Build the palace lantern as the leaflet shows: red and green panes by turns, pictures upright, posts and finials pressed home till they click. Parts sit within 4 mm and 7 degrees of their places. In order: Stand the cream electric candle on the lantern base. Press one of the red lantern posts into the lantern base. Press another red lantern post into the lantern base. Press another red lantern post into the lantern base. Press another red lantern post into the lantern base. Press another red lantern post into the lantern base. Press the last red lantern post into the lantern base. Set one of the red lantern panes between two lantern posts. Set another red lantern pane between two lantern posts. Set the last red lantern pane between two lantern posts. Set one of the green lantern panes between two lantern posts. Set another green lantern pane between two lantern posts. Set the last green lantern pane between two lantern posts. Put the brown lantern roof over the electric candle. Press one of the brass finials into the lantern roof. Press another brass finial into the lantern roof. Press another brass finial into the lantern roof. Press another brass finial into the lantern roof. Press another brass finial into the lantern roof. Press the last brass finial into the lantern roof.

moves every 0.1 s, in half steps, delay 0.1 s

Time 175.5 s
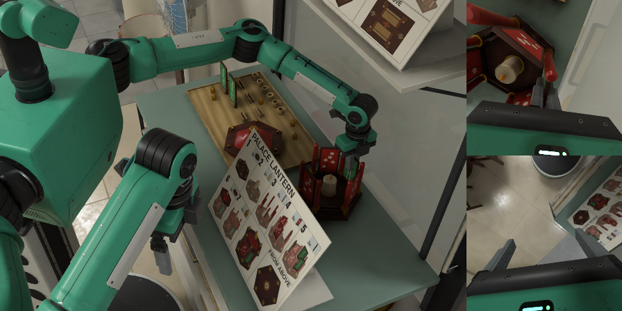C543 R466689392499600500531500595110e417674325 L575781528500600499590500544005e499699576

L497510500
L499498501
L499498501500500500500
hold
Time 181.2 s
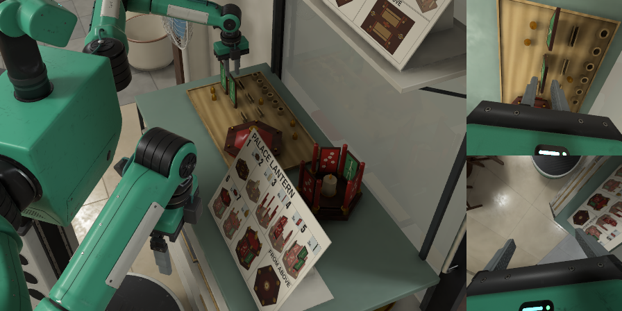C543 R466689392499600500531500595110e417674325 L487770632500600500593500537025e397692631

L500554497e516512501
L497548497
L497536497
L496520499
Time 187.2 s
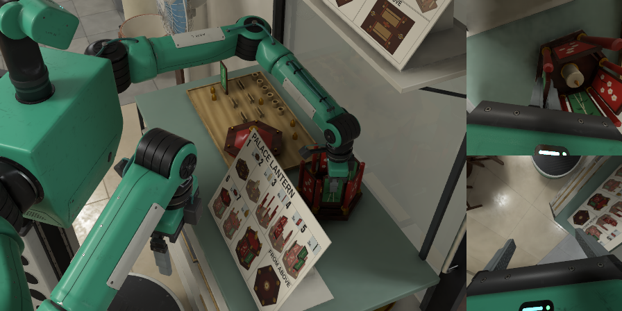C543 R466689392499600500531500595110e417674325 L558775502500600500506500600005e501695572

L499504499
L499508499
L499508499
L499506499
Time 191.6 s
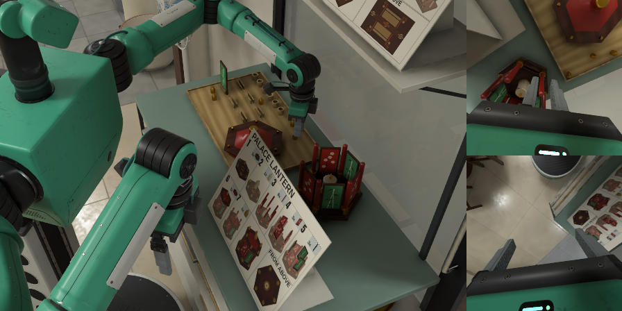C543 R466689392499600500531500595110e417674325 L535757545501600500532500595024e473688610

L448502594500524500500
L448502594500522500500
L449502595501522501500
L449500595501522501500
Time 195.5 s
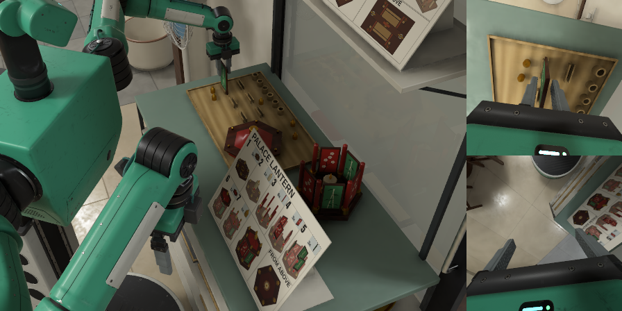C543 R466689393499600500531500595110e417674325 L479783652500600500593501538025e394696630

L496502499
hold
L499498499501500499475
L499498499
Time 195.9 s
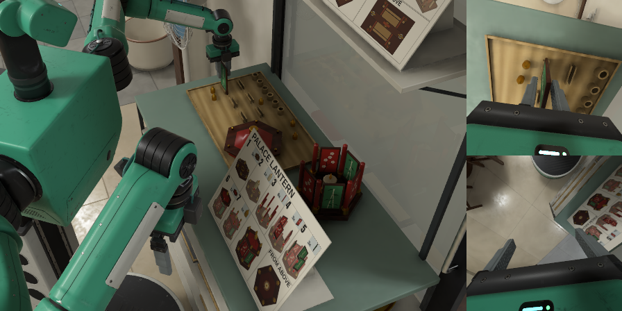C543 R466689392499600500531500595110e417674325 L479785652500600500592500538023e395696630

hold
hold
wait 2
L499474499
L500450494e490498499
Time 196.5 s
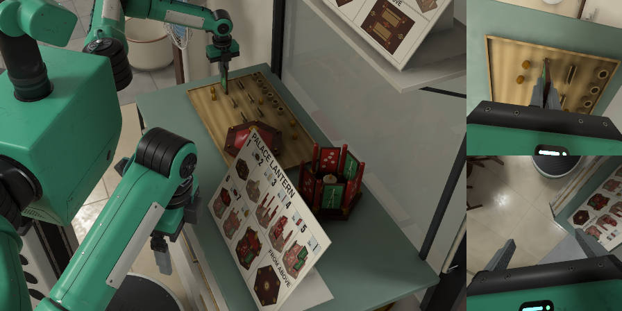C543 R466689393499600500531500595110e417674325 L479785652500600500593500538005e394696630

L511438477500502500500e490496499
L521434454500506500500
L534440431500514500500
L541452415500522500500
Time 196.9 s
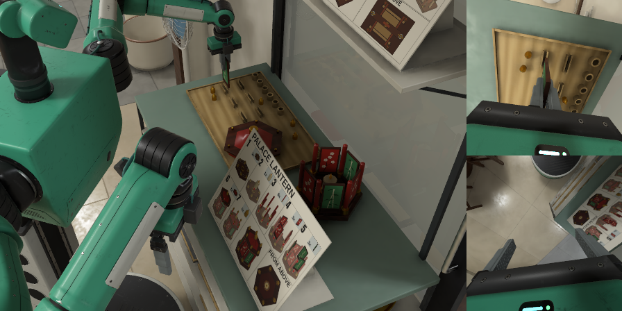C543 R465689393499600500531500595110e417674325 L482773647500600500593500536005e393694630

L542462408499526501500e534498505
L543464404500526500500e543504504
L541466404500524500500
L539468402500526500500
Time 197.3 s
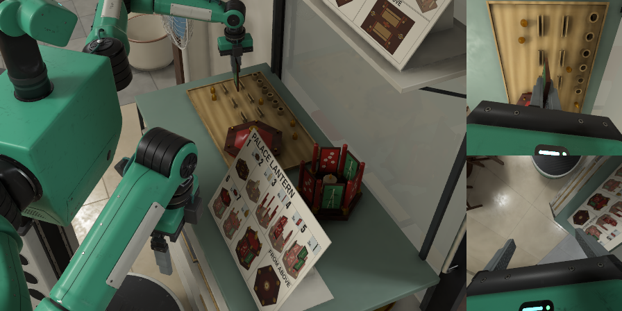C543 R466689392499600500531500595110e417673325 L492764628500600500598500519005e399693631

L539468402500526500500
L539468400500526500500e565500501
L538468401497524500500
L538468401497524500500
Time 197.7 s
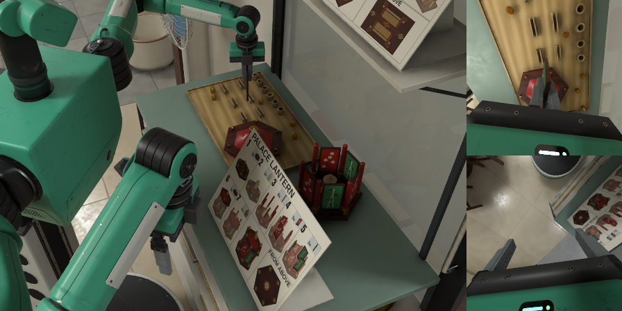C543 R466689392499600500531500595110e417674325 L501757606500600501600500499005e412692632

L538468401500526500500
L536468403500526500500
L538468401500526500500
L539468402500524500500
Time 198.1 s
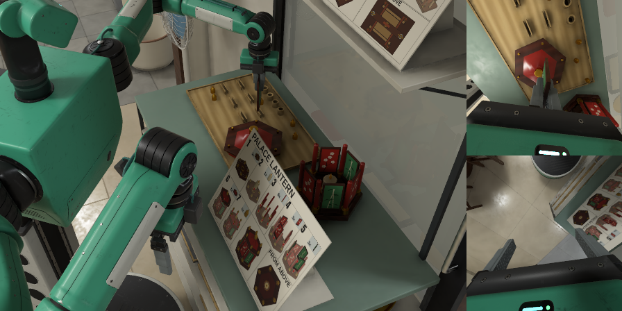C543 R466689393499600500531500595110e417674325 L510751584500600500598500480005e429690630

L539468402499524499500
L541468404499526499500
L542468405500526500500
L543468404500524500500
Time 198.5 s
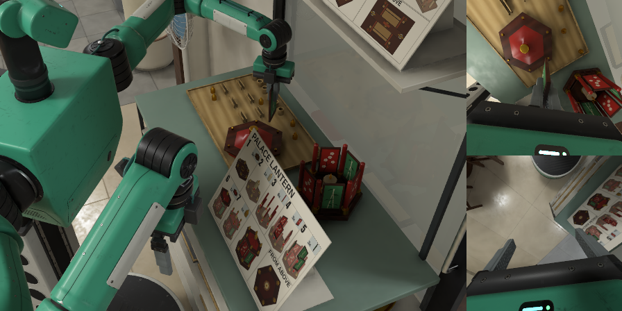C543 R466689392499600500531500595110e417674325 L520744563500600500592500461005e449688624

L548472405499522499500e593480445
L554476408499520499500e590478439
L559486413e588480432
L564500423501504499500e581492431
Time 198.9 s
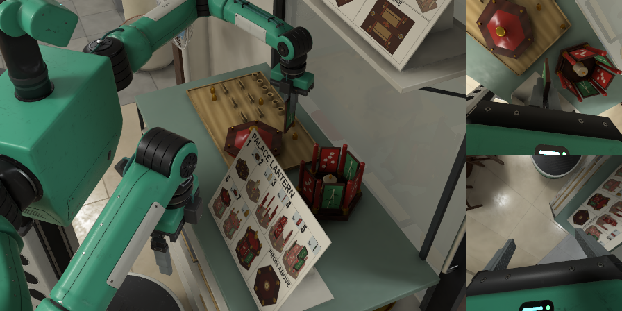C543 R466689392499600500531500595110e417673325 L531739543500600500584500446005e469685612

L553530446e559502446
L537566469
L518590489
L503602500
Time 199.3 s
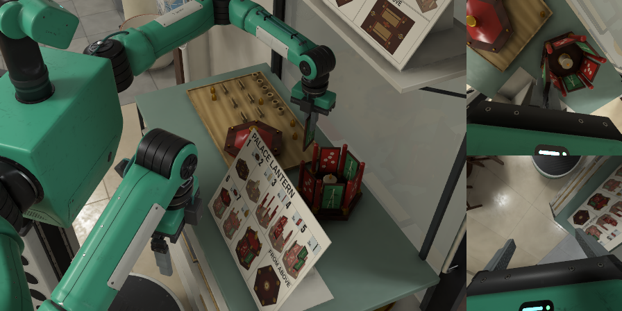C543 R466689392499600500531500595110e417674325 L543746530500600501583501444005e482685601

L497600503
L497588503
L497572500e508518491
L497554500
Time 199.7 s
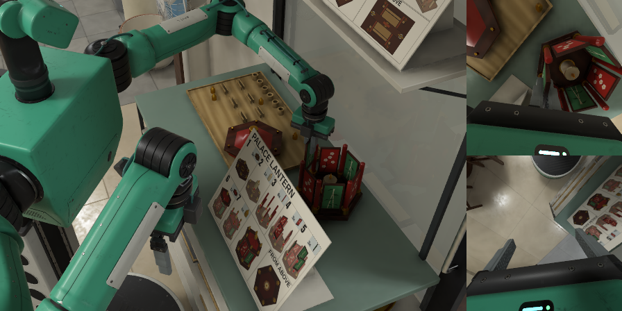C543 R466689392499600500531500595110e417674325 L544767530500600500583500445005e484692599

L497526500
hold
hold
hold
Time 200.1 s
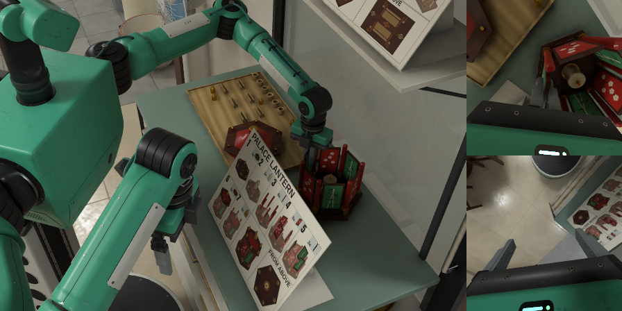C543 R466689392499600500531500595110e417674325 L544775530500600500583500445005e485694598

hold
hold
L499500499
L499504499
L497506497
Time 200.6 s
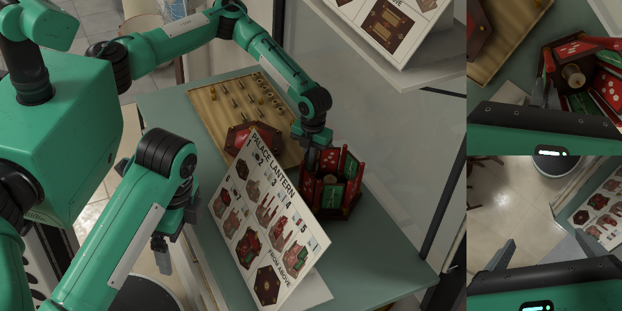C543 R466689392499600500531500595110e417674325 L544775530500600500583500445005e485694598

L497506497
L496508499
L497508500
L497508500
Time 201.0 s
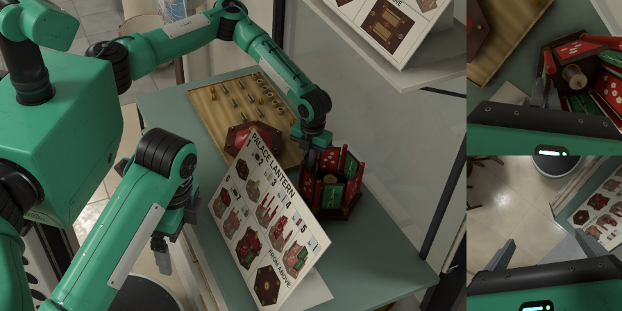C543 R466689392499600500531500595110e417674325 L544777530500600500583500445005e485695597

L499508499
L499510499500498500500
L497510500
L497510500
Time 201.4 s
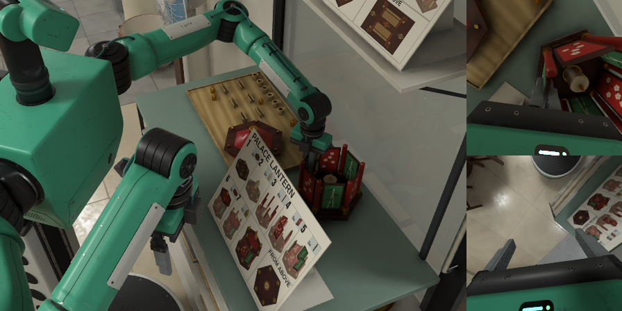C543 R466689392499600500531500595110e417674325 L544780530500600500584500445005e486696597

L497508500
L499508499
L499510499
L497510500
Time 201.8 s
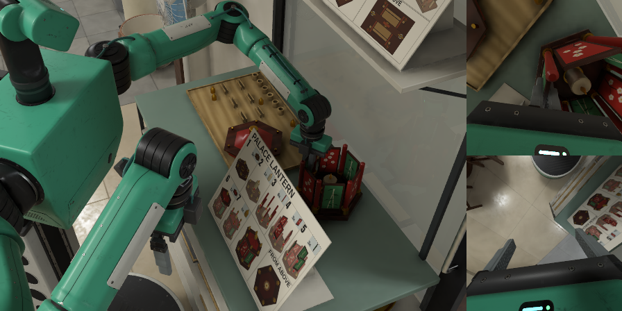C543 R465689392499600500531500595110e417674325 L544781530500600500584500445005e486696596

L497498500
hold
hold
hold
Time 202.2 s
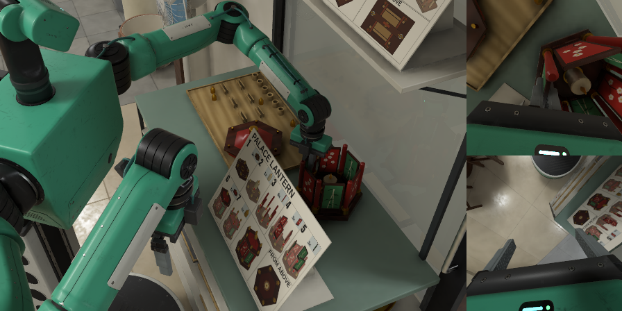C543 R466689392499600500531500595110e417675325 L544781530500600500584500445005e486697597

hold
hold
L499498499500500500510
L499498499500500500506
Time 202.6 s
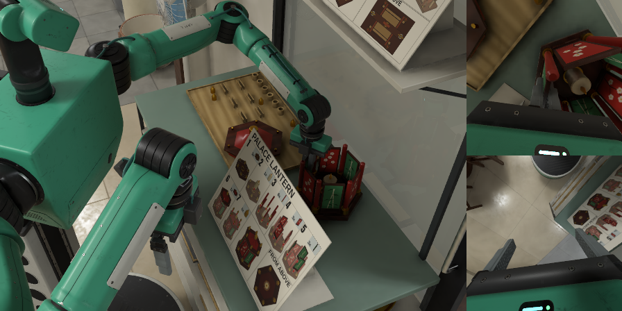C543 R466689392499600500531500595110e417674325 L544781530500600500584500445009e486697597

hold
L497498500
hold
hold
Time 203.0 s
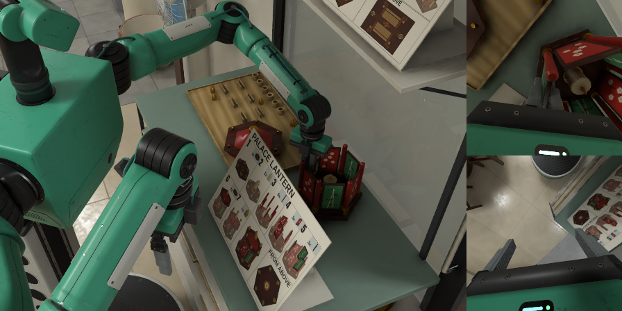C543 R466689392499600500531500595110e417674325 L544782530500600500584500445011e486697597

hold
hold
L497492500500500500505
L497480500
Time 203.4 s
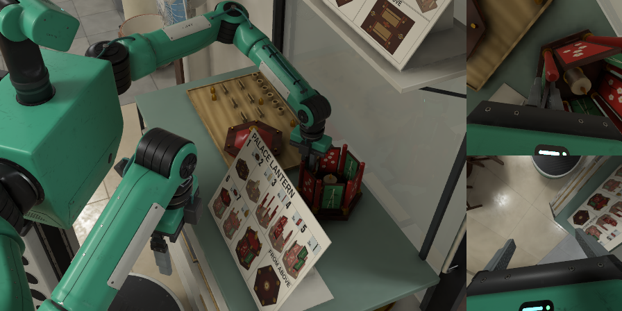C543 R466689392499600500531500595110e417674325 L544781530500600500584500445011e486697597

L497462500500500500506
L497444500
L497432500
L497432500
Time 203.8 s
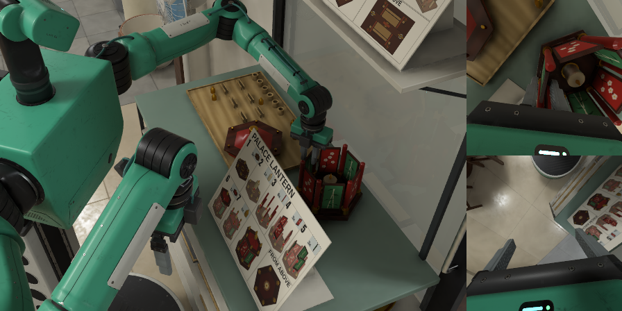C543 R466689392499600500531500595110e417674325 L544772530500600500584500445022e485694598

L497440500
L499456499
Re501500501 L499472499e503486497
L497488500
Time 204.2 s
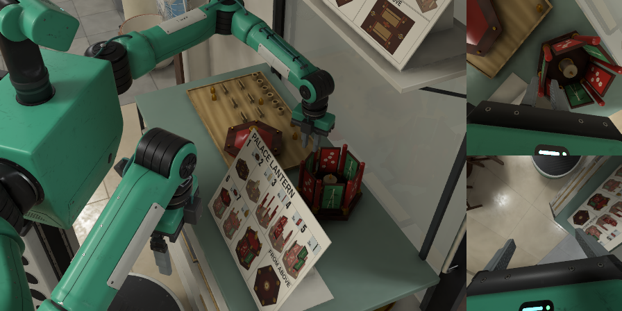C543 R466689392499600500531500595110e417674325 L544761530500600500584500445022e483691599

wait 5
L497498500
hold
hold
L489496512500498500500
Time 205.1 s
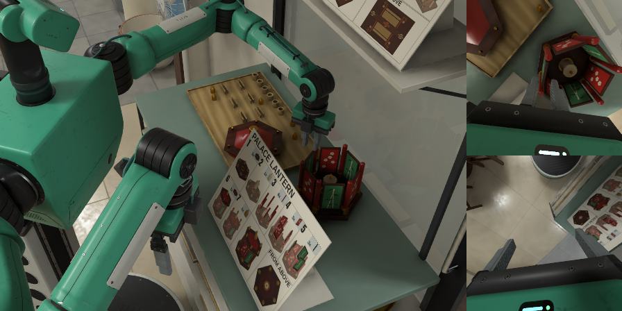C543 R466689392499600500531500595110e417674325 L544760530500600500584500445022e483690599

L480496525500494500500
L467502544499486499500
L454510561499482499516
L443514573500478500500
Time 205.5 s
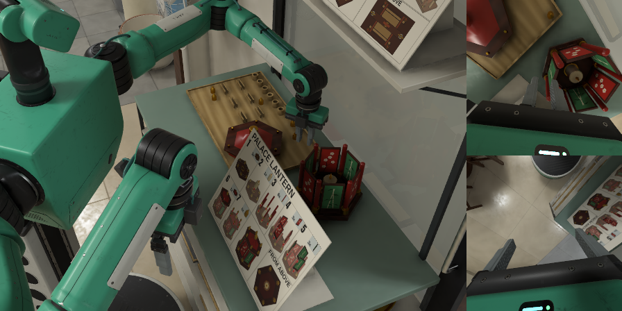C543 R466689392499600500531500595110e417674325 L539761537500600500588500452022e478690604

L439514574501478501524
L437512573500478500500
L435512573500476500500
L433510572500476500500
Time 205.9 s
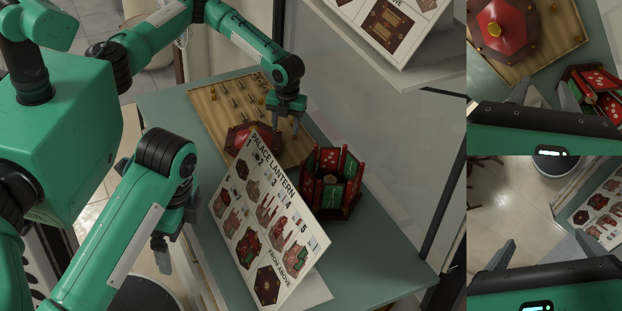C543 R466689392499600500531500595110e417674325 L526764553501600500594499467052e462692617

L433512572500476500500
L433518572501476501500
L436524569501476501500
L447536560500480500500
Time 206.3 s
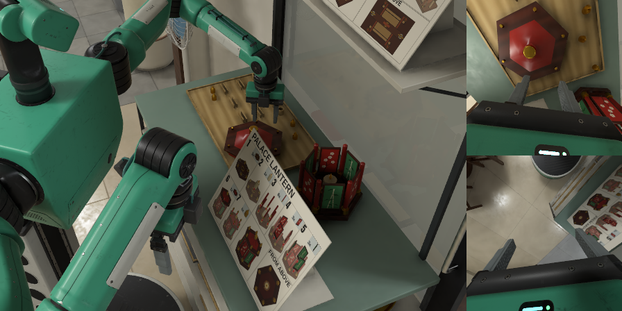C543 R466689393499600500531500595110e417674325 L511768569500600500599500485052e443692626

L459546547499484501500
L475544526500490500500
L492534509500496500500
L497518500
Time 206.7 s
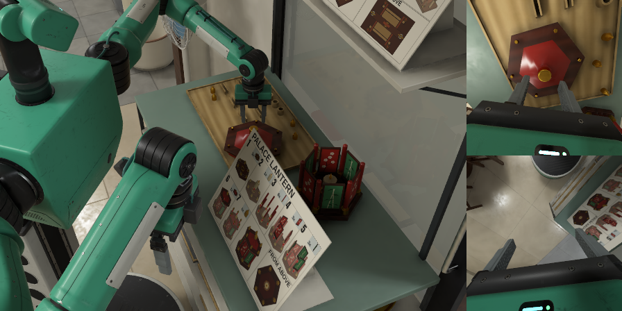C543 R466689393499600500531500595110e417674325 L504778578500600500600500496052e432691629

L499504499
hold
hold
hold
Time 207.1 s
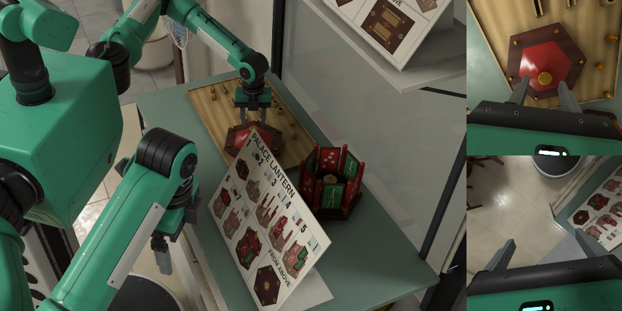C543 R466689392499600500531500595110e417674325 L504779578500600499600500496052e433691629

hold
L500496497
hold
hold
hold
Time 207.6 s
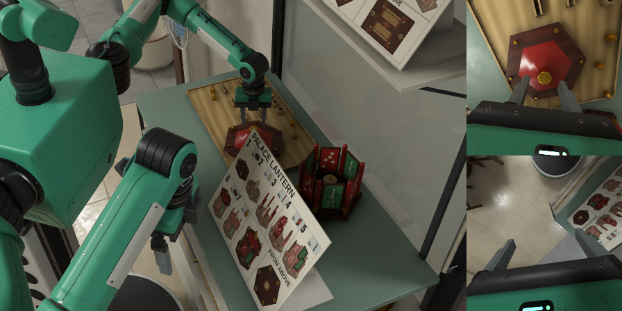C543 R466689392499600500531500595110e417674325 L504779578500600499600500496052e433691629

L497516497
L497534497
L499538499
L499532499
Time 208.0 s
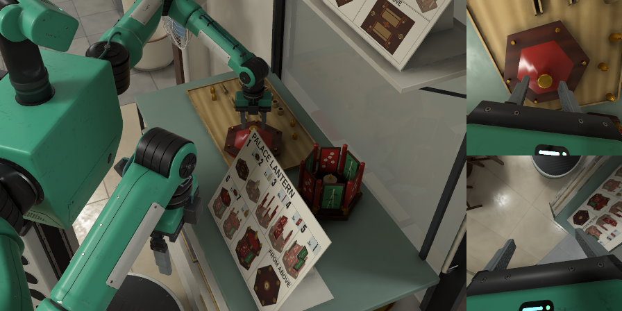C543 R466689392499600500531500595110e417674325 L504784578500600500600500496052e435691629

L497518497
hold
hold
L497496500501500499460
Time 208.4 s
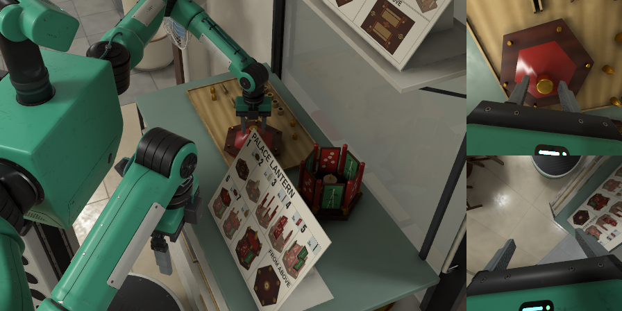C543 R466689393499600500531500595110e417674325 L504788578500600500600500496052e437692628

L499498499500500500460
L499498499500500500460
hold
hold
hold
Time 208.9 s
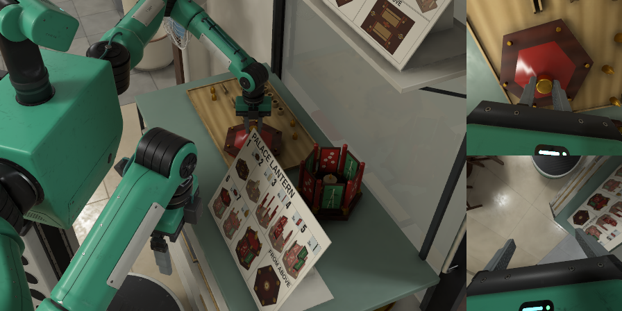C543 R466689392499600500531500595110e417674325 L504788578500600500600500496028e437692628

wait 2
L499476499
L501452499
L514426491500504500500
L525410482500510500500
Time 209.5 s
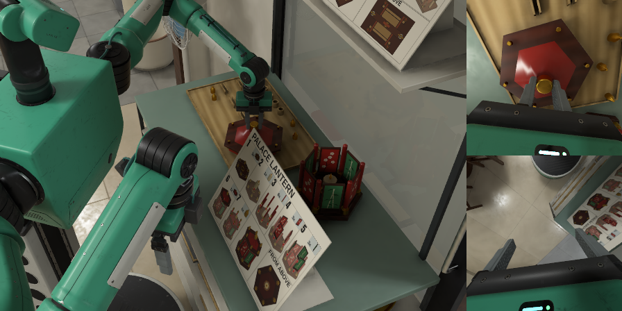C543 R466689393499600500531500595110e417674325 L505781578500600500600500495028e435691628

L539406473500512500500
L548410469500512500500
L554416463501514499500
L557420457501514499500
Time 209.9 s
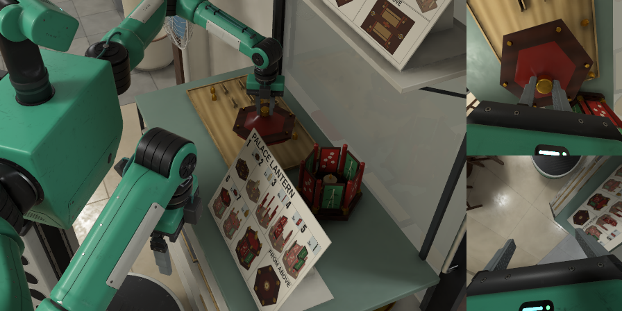C543 R466689392499600500531500595110e417674325 L515762572500600500599500486028e439691627

Re501504501 L559424451500514500500e574490471
L562430446500516500500
L566434436500518497500
L564448429501518499500
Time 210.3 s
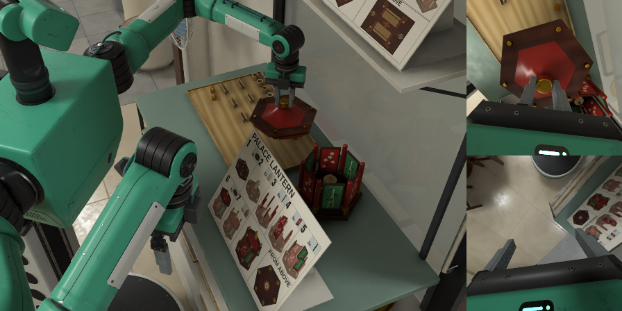C543 R466689393499600500531500595110e417675325 L529746561500600500597500474028e454690621

L563460427500516500500
L562468422499516499500
L558480417500516500500
L558488415501516499500
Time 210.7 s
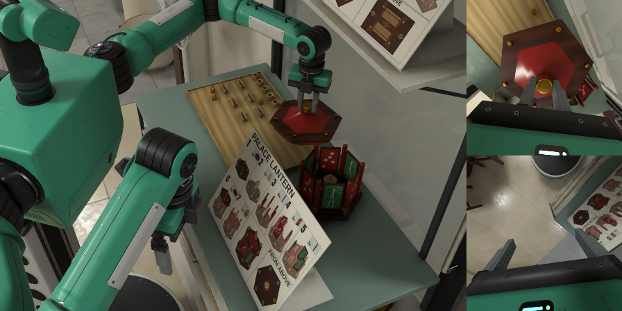C543 R466689392499600500531500595110e417675325 L543739544499600500593500462028e472686610

L555498412500514497500e571488424
L551510413499510499500
L540522425499506499500
L529532440
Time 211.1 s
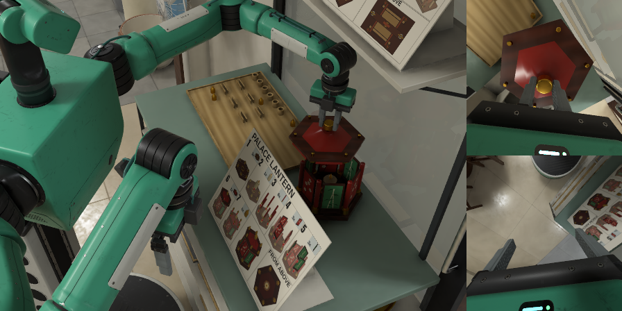C543 R466689392499600500531500595110e418675325 L556740526499600500589501454028e488684594

L516536468
L504534490
L497520500
L496504502
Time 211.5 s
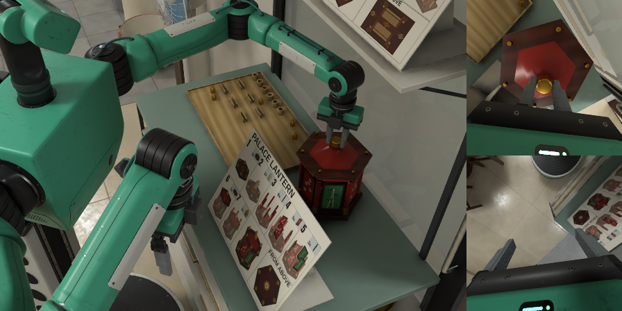C543 R466689392499600500531500595110e417675325 L559749519500600500588500453028e493687586

hold
hold
hold
L497500500
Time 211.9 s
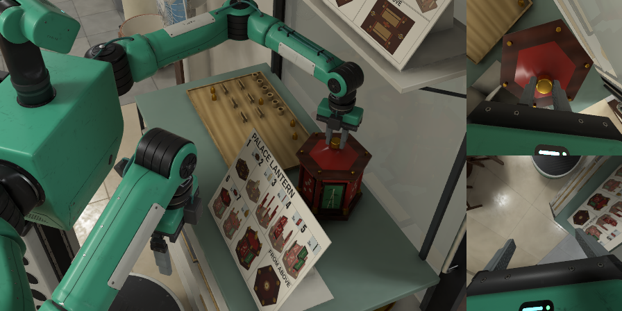C543 R466689392499600500531500595110e417675325 L559749519500600500588500453028e493688586

L497504500
L496506499
L497506497
L499506499
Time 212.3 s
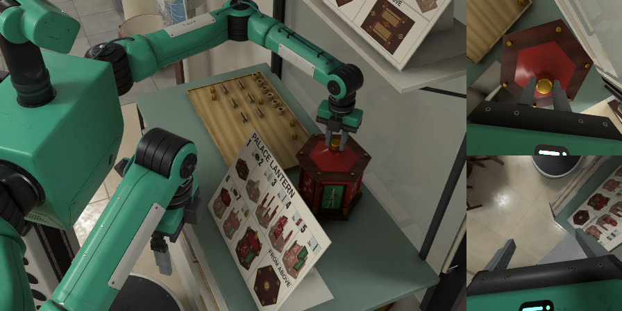C543 R466689392499600500531500595110e417675325 L559751519500600500588500453028e493688586

L497506500
L497506500
L497506500
L497508500
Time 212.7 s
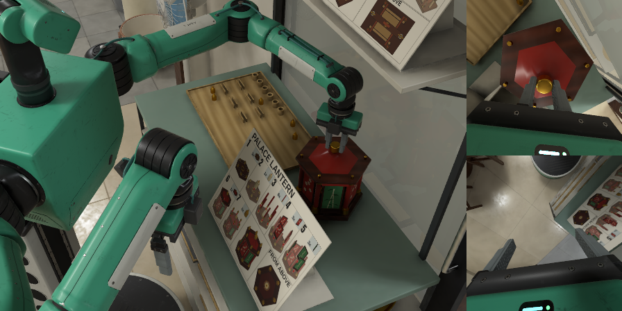C543 R466689392499600500531500595110e417675325 L559753519500600500588500453028e494689586

L496508499
L496508499
L497508500
L497496500
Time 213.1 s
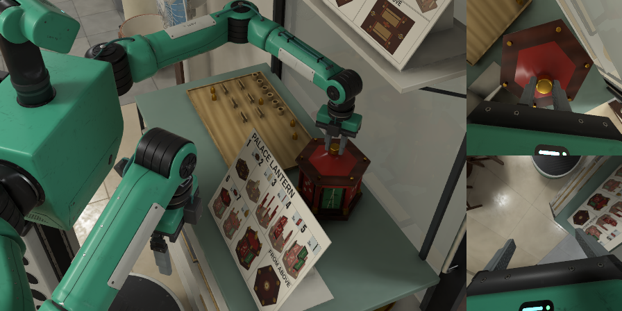C543 R465689392499600500531500595110e417675325 L559754519500600500588500453028e494690586

hold
hold
hold
hold
hold
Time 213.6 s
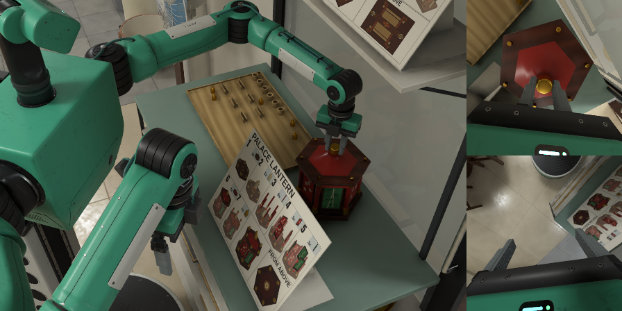C543 R466689392499600500531500595110e417675325 L559754519500600500588500453028e494690586

L499498499500500500519
hold
hold
hold
L497494500
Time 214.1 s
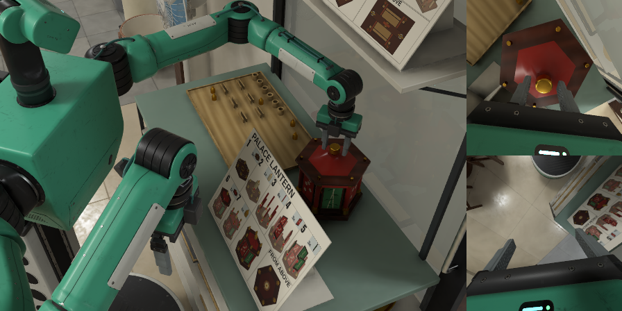C543 R466689392499600500531500595110e417675325 L559754519500600500588500453047e494690586

L496474502
L496452504501498499500
L492440523500486500500
L487440543500474500497
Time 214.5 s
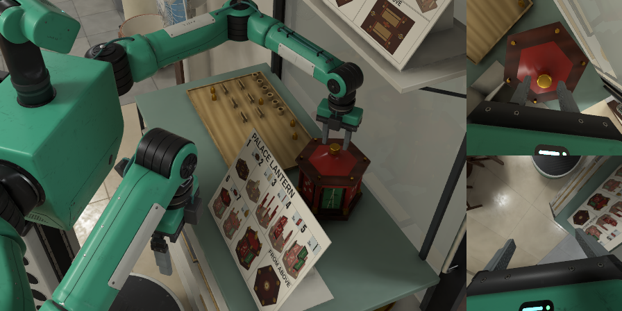C543 R466689392499600500531500595110e417675325 L559748520500600500589500455047e493689587

L481462564500466500500
L476492573501464501489
L476520576501464501500e463504545
L477540569500464500493
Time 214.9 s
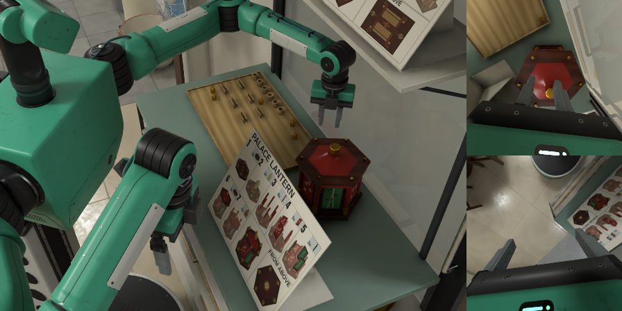C543 R465689392499600500531500595110e417675325 L555742534500600500598500479034e487687596

L478556564500462500500
L481568561500462500500
L486578558500464500500
L492586555500464500500
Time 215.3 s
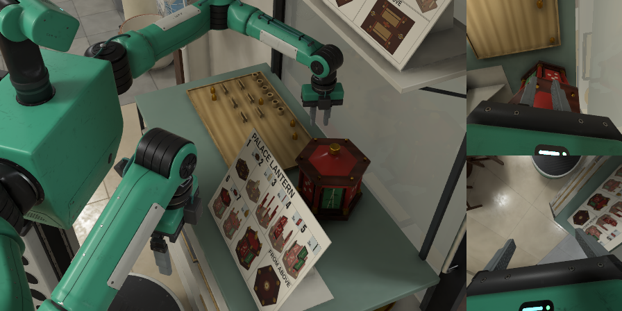C543 R466689392499600500531500595110e417675325 L551756548500600500600500508027e478690605

L500590552500466500500
L507592548500466500500e501520499
L514592541500468500500e510522490
L518584531499472499500e516524482
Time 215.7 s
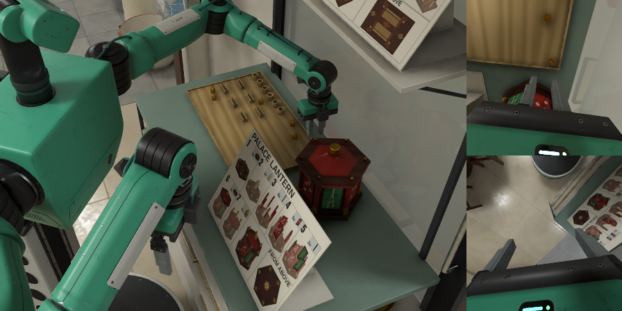C543 R466689392499600500531500595110e417675325 L552777560500600500594500534027e475695607

L512568517499482499500
L503548506501492499500
L497522500
hold
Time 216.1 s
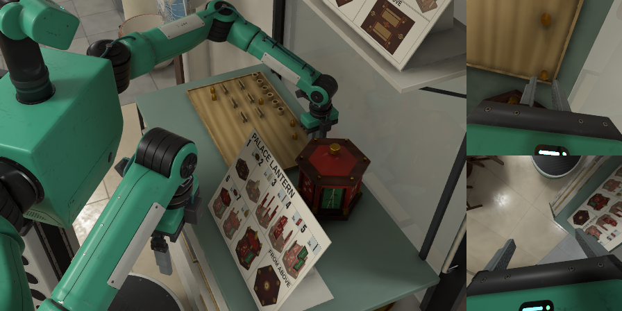C543 R466689393499600500531500595110e417674325 L554791564500600500589500545027e478700604

L499496499
hold
L499500499
L500516497
